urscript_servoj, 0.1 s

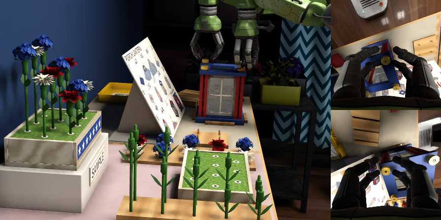R joints -14 32 34 41 123 140 -28, 621 -75 209, -2 -7 -100, -98 22 0, 30, tips 19 -23 147, 18 23 147, -18 23 146, -18 -23 147. L joints -18 -10 79 41 117 151 26, 487 69 210, -6 3 -100, 34 94 1, 30, tips 19 23 147, 18 -23 147, -18 -23 147, -18 23 147. Torso joints 838. Base. Camera 608 1901 537, 8 -96 -26, -100 -9 3
servoj([-0.2505, 0.5617, 0.5951, 0.7091, 2.1397, 2.4381, -0.4839]) # right
rq_move(194) # right
set_thumb([0.019, -0.023, 0.147]) # right
set_index([0.018, 0.023, 0.147]) # right
set_middle([-0.018, 0.023, 0.146]) # right
set_ring([-0.018, -0.023, 0.147]) # right
servoj([-0.3139, -0.1720, 1.3717, 0.7240, 2.0433, 2.6269, 0.4514]) # left
rq_move(195) # left
set_thumb([0.019, 0.023, 0.147]) # left
set_index([0.018, -0.023, 0.147]) # left
set_middle([-0.018, -0.023, 0.147]) # left
set_ring([-0.018, 0.023, 0.147]) # left
set_torso([0.838])
set_base([0.000, 0.000, 0.0000])

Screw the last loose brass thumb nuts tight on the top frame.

servoj([-0.2518, 0.5624, 0.5994, 0.7014, 2.1789, 2.3712, -0.9495]) # right
set_ring([-0.018, -0.024, 0.147]) # right
servoj([-0.3108, -0.1600, 1.3546, 0.7333, 2.0869, 2.6294, 0.9783]) # left
rq_move(196) # left
set_index([0.018, -0.022, 0.147]) # left
set_middle([-0.018, -0.022, 0.147]) # left
set_base([0.000, 0.000, 0.0002])
